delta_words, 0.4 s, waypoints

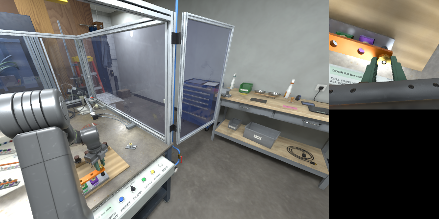R -372 601 514, 0 100 0, 33 0 94, 27. Base. Camera 707, 0 42 91, 100 0 0

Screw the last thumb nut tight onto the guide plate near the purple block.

R left 1 down 2 away 1 cw 28 open 15 B500500500
